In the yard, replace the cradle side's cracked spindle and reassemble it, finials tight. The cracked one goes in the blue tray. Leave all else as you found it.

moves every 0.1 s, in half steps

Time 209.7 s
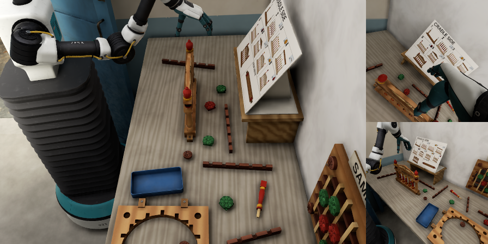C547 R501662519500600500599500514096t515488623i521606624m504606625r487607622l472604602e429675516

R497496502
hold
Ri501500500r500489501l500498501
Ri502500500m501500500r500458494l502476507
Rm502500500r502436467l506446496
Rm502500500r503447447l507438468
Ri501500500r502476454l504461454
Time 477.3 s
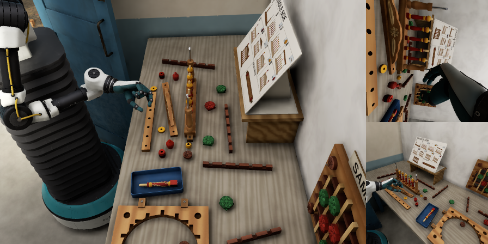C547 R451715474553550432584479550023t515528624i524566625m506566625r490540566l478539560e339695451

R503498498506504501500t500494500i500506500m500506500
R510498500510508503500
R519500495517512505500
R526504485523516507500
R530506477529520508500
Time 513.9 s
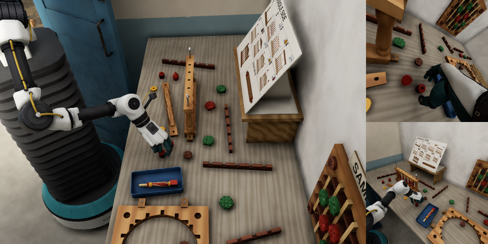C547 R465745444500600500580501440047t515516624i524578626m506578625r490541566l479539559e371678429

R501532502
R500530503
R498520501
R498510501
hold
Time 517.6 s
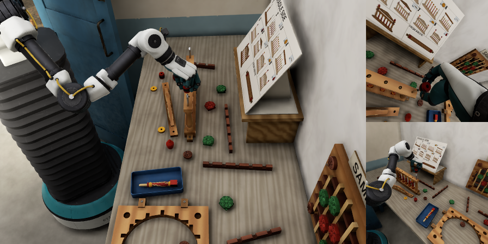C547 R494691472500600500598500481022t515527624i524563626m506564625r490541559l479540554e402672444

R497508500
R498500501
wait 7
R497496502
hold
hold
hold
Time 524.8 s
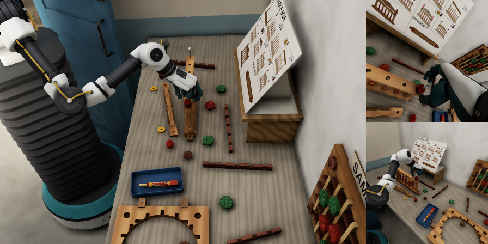C547 R493703472500600502598501481041t515518625i524575626m506575625r490540566l478539560e398675444

R497442505500492500500
R495454509500484500500
R494466515500476500500
R490472523500466500500
R487474528500462500500
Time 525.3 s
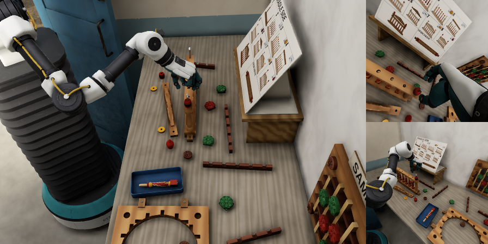C547 R492691475499600502600501498041t515518625i524575626m506575625r490540566l478539560e400667437

R484478538500460500500
R482484545500460500500
R479490554502460499500
R478494560502460499500
R476500567500462500500
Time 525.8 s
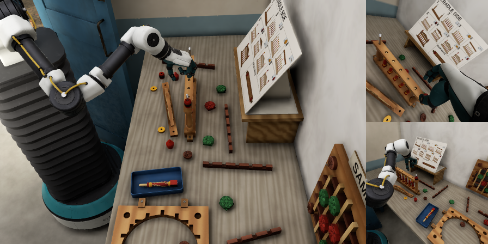C547 R488688487499600502594500533041t515518625i524575626m506575625r490540566l478539560e401665436

R472506575499460498500
R470514582500460500500
R466518590500460500500
R466524596500460500500
R464530600500460500500
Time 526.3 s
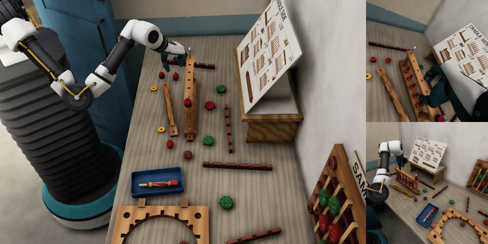C547 R480692508499600501577500564041t515518625i524575626m506575625r490540566l478539560e401680454

R462536604500460500500
R462538601500462500500
R462542601500462500500
R464544597499460498500
R466550593499460498500
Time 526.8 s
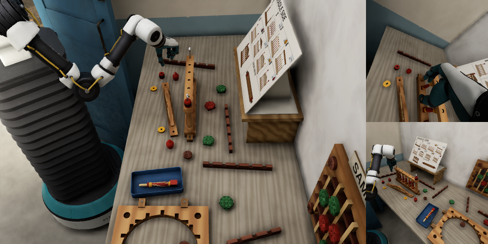C547 R471703533499600500550500587041t515518625i524575626m506575625r490540566l478539560e397691483

R467554587500460500500
R470558582500460500500
R472558578502460499500
R474564574502460499500
R475568568500460497500
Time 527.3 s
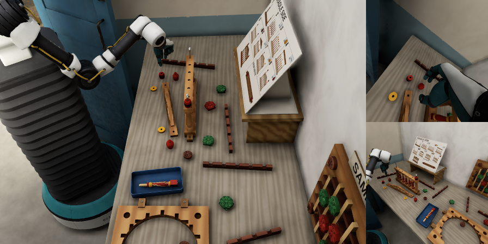C547 R463719554499600500516500599041t515518625i524575626m506575625r490540566l478539560e392693502

R478572563499462498500
R479574557500462500500
R484568548502466499500
R487560535502472499500
R492548522500482497500
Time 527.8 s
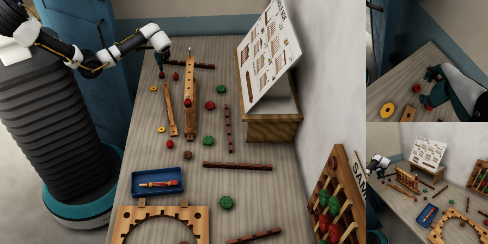C547 R459738568499600500484500599041t515518625i524575626m506575625r490540566l478539560e394688514

R496534508
R497516500
R497502500
hold
hold
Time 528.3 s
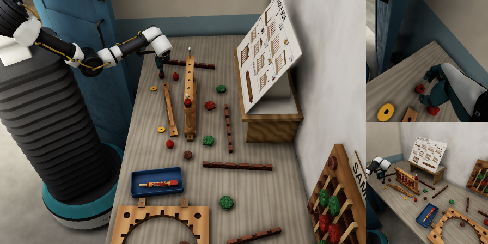C547 R459743569500600500481500598041t515518625i524575626m506575625r490540566l478539560e394688515

hold
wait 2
R497508500
R496520498
R496528498
R497530500500500500500
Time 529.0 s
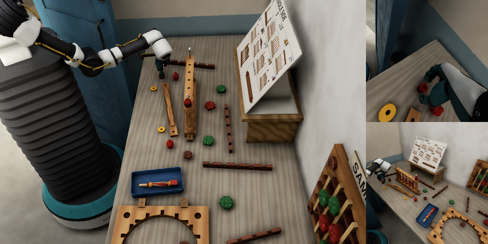C547 R458748569500600500481500598041t515518625i524575626m506575625r490540566l478539560e394688515

R498528501
R498520501
R497508500
hold
hold
hold
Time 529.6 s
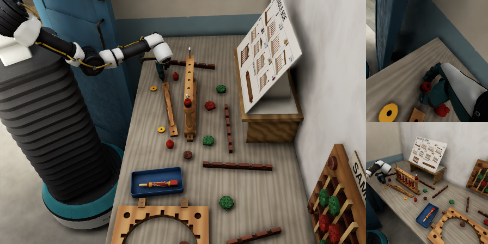C547 R459752569500600500481500598041t515518625i524575626m506575625r490540566l478539560e395687515

Rt500513500i500488500m500488500
hold
Rt500506500i500495500m500495500
Rt501506499i499497499m500498499r500500499l501500499
Rt501506498i499498499m500498499r500500497l501500497
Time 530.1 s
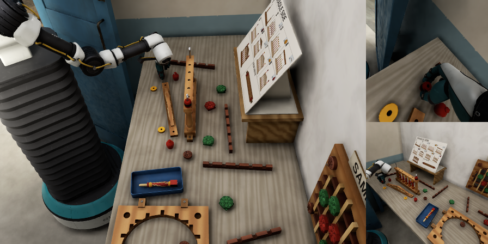C547 R459752569500600500481500598024t515528625i524566626m506567625r490540566l478539560e395687515

Ri499496499m500496499
R498490501t500504499r500500497
R498476501t500503499m500497499r500500497l500501498
R500458500i500498499r500501498
R506442498r500501498
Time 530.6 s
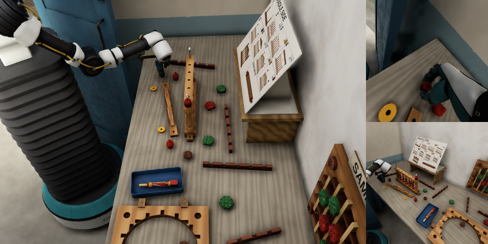C547 R459748569500600500481500598022t515528624i523564625m506566625r490540562l478540556e395688515

R518426491i500499500l500501499
R533412484500502500500
R545404480500504500500
R550402479500504500500
R550402476498504501500
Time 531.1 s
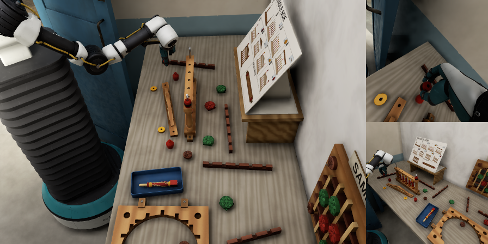C547 R468726565500600500483500599022t515528624i524565625m506566625r490541561l478541555e402683512

R551402475500506500500
R553404474500506500500
R553408471500506500500
R555408470500508500500
R558408470500510500500
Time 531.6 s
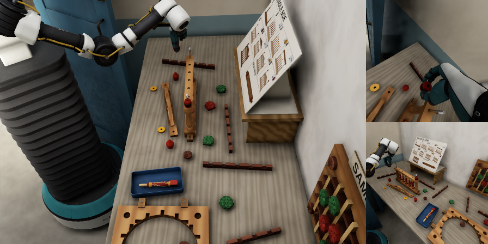C547 R483702557500600500489500599022t515528624i524565625m506566625r490541561l478541555e415671510

R555420470500510500500
R552434472500508500500
R541456475500506500500
R531480481500504500500
R519502488499504498500
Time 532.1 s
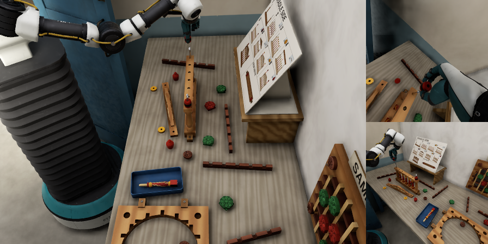C547 R495689551499600500495500600022t515528624i524565625m506566625r490541561l478541555e425656508

R505516493499502498500
R496518498
R496510501
Rt499504499
hold
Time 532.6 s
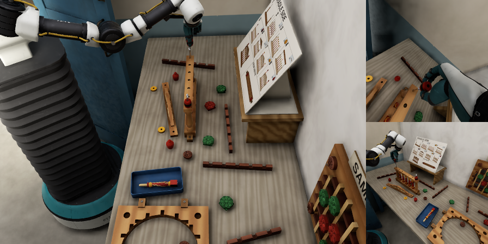C547 R497693550500600500496500600022t515528624i524565625m506566625r490541561l478541555e425656508

hold
hold
hold
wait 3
R494494499
hold
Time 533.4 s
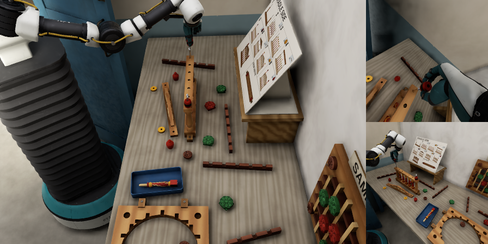C547 R496692550500600500496500600022t514528624i524565625m506566625r490541561l478541555e425657508

hold
hold
R496498501
R496500501500500503500
R494500499
R494500499498500504500
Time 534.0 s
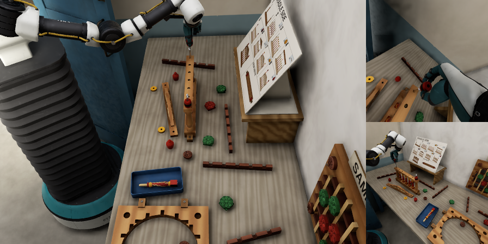C547 R496693550498600500496500600022t514528624i524565625m506566625r490541561l478541555e425656508

R494502499498500504500
R493500501498500504500
R493500501
R494502499498500501500
R496504501
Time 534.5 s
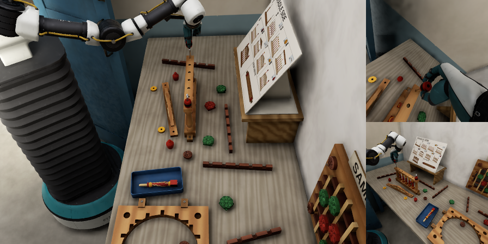C547 R496695549496600498496502600022t514528624i524565625m506566625r490541561l478541555e425655509

R496504501
R496504501
R496506501t501504499i500498499
R496508501
R496508501
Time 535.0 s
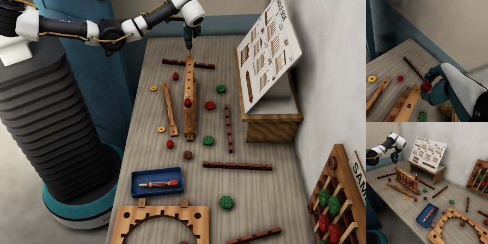C547 R496697549496600498496502600022t514528624i524564625m506566625r490541561l478541555e425656509

R497508500
R497508500
R496508501
R496508501
R494508499
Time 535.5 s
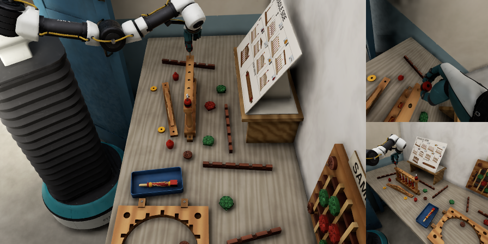C547 R496700549496600498496502600022t515528624i524564625m506566625r490541561l478541555e425656509

R496508501
R496508501
R496508501
R494508499
R494508499
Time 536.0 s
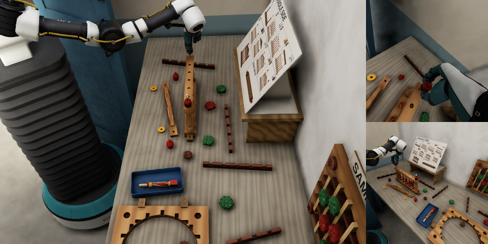C547 R496703549496600498496502600022t515528624i524564625m506566625r490541561l478541555e425656509

R496508501
R496508501
R496508501
R496508501
R496508501
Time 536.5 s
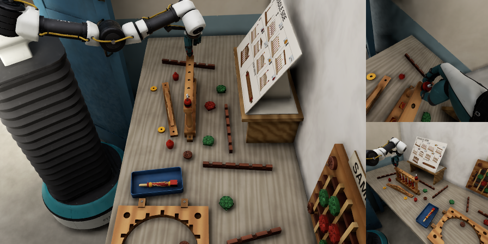C547 R496706549496600498496502600022t515528624i524564625m506566625r490541561l478541555e425656509

R496508501
R494508499
R494508499
R496508501
R496508501
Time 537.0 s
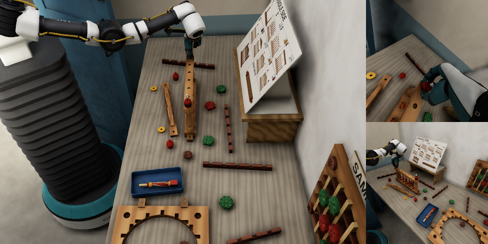C547 R496709550495600498496502600021t515528624i524564625m506566625r490541561l478541555e425656510

R496504501
hold
hold
hold
Rt500502500i500499500m500498499
Rt499500500i500499500m500499500
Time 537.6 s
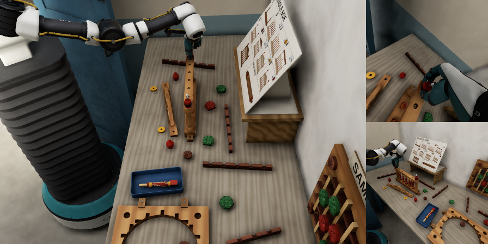C547 R496710550496600498496502600022t515528624i524564625m506566625r490541561l478541555e425656510

Rt500498500i500502500m500502500
Rt500496500i500505500m500505500
Rt500492500i500510500m500509500r500500501l500500501
Rm500507500r500500502l500500502
Rt501495500m500504500r500500504
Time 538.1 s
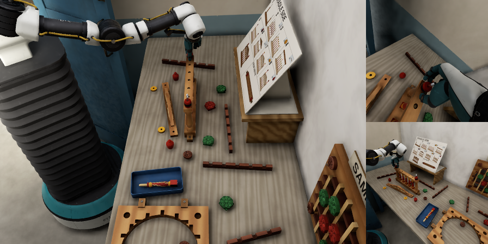C547 R496710550496600498496502600038t514520624i524573625m506574625r490541562l478540556e425656510

Rr500500504
R496488498r500500502l500500502
R496472498r500500502
R496454501
R496444501l501499501
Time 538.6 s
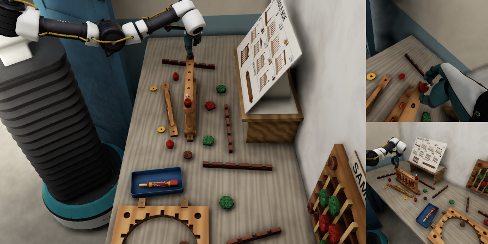C547 R496704549496600498496502600040t515519624i524574625m506575625r490541566l478540558e424656509

R494440499500502500500
R494440499500504500500
R492452499500510500500
R489466496500516500500l500499501
R484480490500524500500
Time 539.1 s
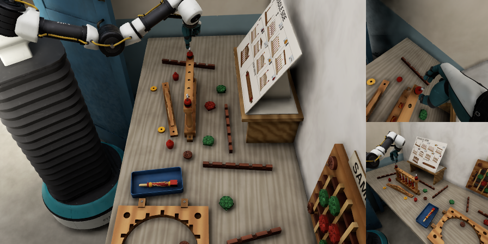C547 R495693549496600498503502600040t515519624i524574625m506575625r490540566l479539559e423659507

R482484486499532498500
R475488481499538498500
R468492479499538498500
R465500474500538500500
R461506470500538500500
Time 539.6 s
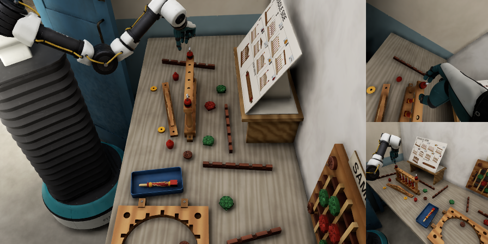C547 R488692543497600499537502593040t515519624i524574625m506575625r490540566l478539560e415674500

R456516463499538498500
R448526457499538498500
R446534454499538498500
R448542449500538500500
R451548450500538500500
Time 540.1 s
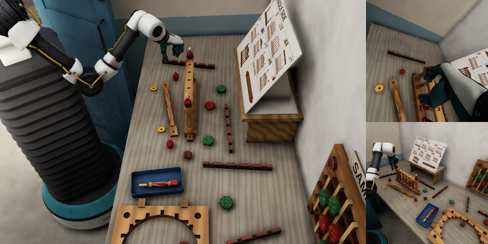C547 R476701531498600500567501574040t515519624i524574625m506575625r490540566l478539560e400689486

R456554451499538498500
R464556454499538498500
R474556460499538498500
R482558464499538498500
R488560466499538498500
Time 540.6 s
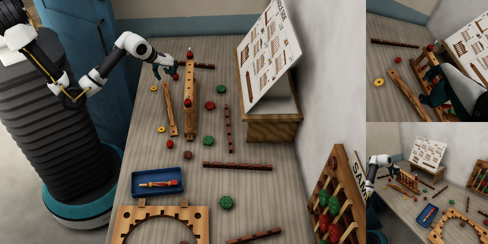C547 R469716519499600501588501547040t515519624i524574625m506575625r490540566l478539560e383698476

R494562467499538498500
R501562472499538498500
R504560476499536498500
R505554481499530498500
R505544486499520498500
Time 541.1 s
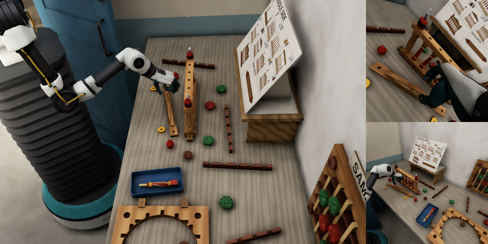C547 R470732512500600500598500519040t515519624i524574625m506575625r490540566l478539560e374701477

R501536494500510500500
R499522498
R498508501
R498500501
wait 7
R501498502
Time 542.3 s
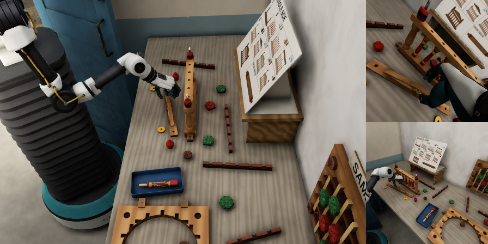C547 R470736512500600500599500516040t515519624i524574625m506575625r490540566l478539560e373701477

hold
hold
hold
R501510502499502498500
R502526503
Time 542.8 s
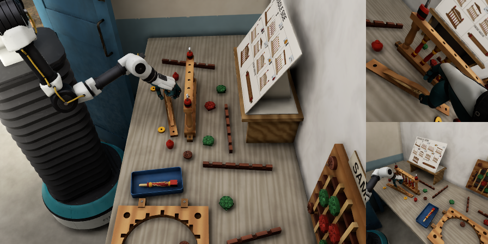C547 R470738512500600500599500515040t515519624i524574625m506575625r490540566l478539560e373701478

R501540502500502500500
R498544501
R498538501
R498526501
R498512501
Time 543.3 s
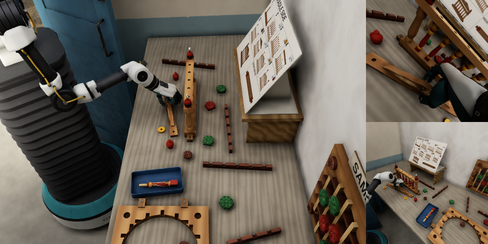C547 R471747512500600500599500515040t515519624i524574625m506575625r490540566l478539560e372702480

hold
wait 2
Rt500505500i500496500m500495500
hold
hold
Rt500504500i500496500m500495500
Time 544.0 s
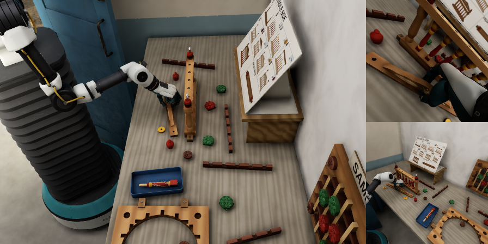C547 R471748512500600500599500515031t515524624i524570625m506570625r490540566l478539560e372702480

Rm500495500
Rt500503500i500496500
Rt500503500i500496500m500495500
Rt500504500m500495500
Ri500496500m500495500
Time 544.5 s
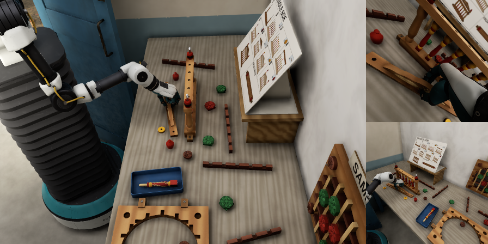C547 R471748512500600500599500515021t516528624i524565625m506563625r490540566l478539560e372702480

Rt499504500i500496500m500495500
Rt499504500m500495500
Ri500496500m500495500
Rt500499500i500496500m500495500
Rm500500499
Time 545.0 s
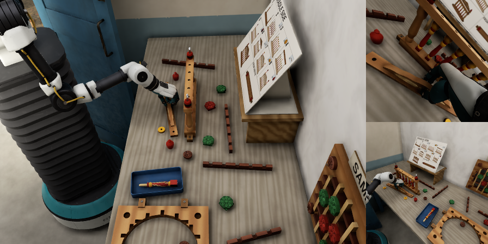C547 R471748512500600500599500515012t515531625i524559625m506557626r490540566l478539560e372702480

Ri500496500m500500499
Ri500496501
Ri500496500
Rt500506499i499499499m500498499l501500499
Rt501515496i498495497m500494498r500500497l501501498
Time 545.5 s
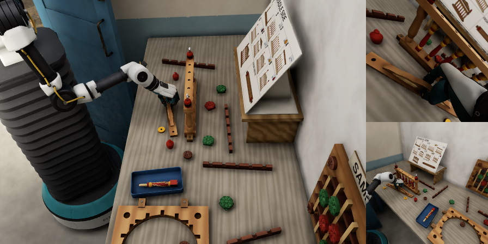C547 R471748512500600500599500515012t515529624i524556626m506557625r490540566l478539560e372702480

Rt502522493i497492496m499491496l501500497
R498488501t502521493i498490496m499491496r500500497l501500497
R498474501t502521493m499490495r500500497l501500497
R498452501i498489496r500500497
R495432504500502500500r500500497l500500498
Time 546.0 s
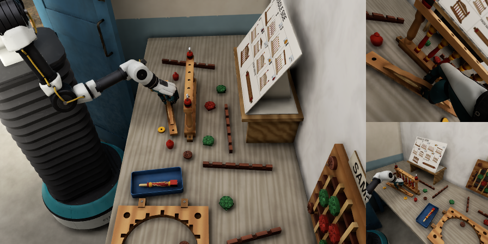C547 R470743512500600500599500515009t515532624i524556625m506556625r490540562l479539555e372702479

R491410505500504500500r500500497l500500498
R489394506500508500500
R498384504500510500500r500501497l500501498
R511380504500512500500
R527384502498512501500
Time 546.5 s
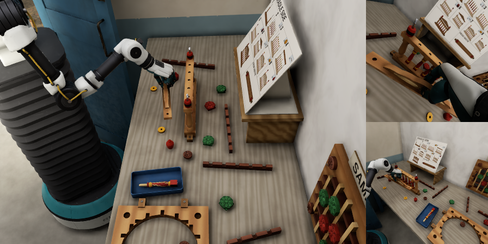C547 R470718513501600500600499508009t515532624i523556625m506556625r490541558l479540553e378700480

R541386501498512501500i498490496r500501498l500501499
R554390498500512500500
R560396496500514500500
R563406493500512500500r499502499l500501499
R565422495500508500500
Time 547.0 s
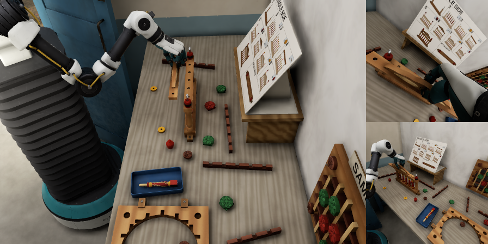C547 R484691512500600500600500497009t515532624i523556625m506556625r490542556l478541551e400690488

R558446496
R546474497
R529500498499498498500
R513516500
R501518502
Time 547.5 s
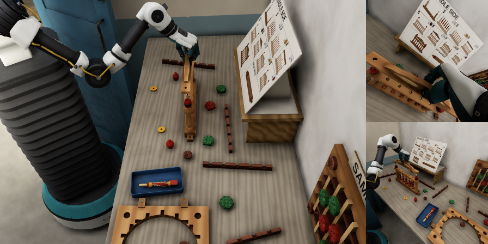C547 R495687511500600500600500496009t515532624i523556625m506556625r490543556l478542551e408683490

hold
hold
hold
hold
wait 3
Rt501520493i499491497m500490495
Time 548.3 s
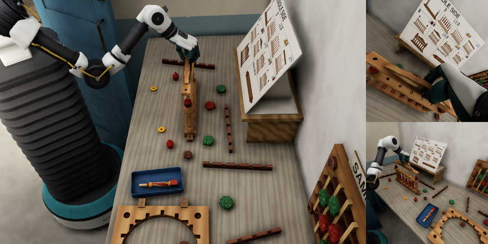C547 R495689511500600500600500496009t515532624i523556625m506556625r490543556l478542551e407684490

hold
hold
hold
hold
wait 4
Rm498489495
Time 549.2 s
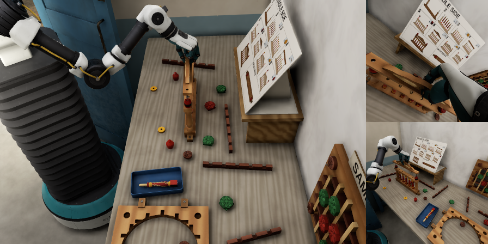C547 R495689511500600500600500496009t515532624i524556626m507556625r490543556l478542551e407684490

R496494501
hold
hold
hold
R497498500503500500500
R497502500
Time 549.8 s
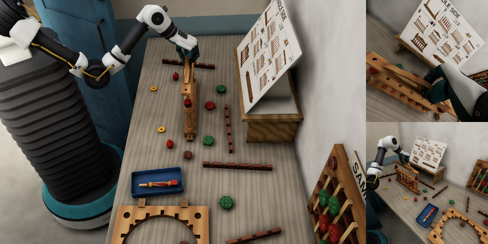C547 R495689511500600500600500496009t514532624i524556626m505556625r490543556l478542551e407684489

R499502498502502499500
R498502501503502498500
hold
hold
R497494500
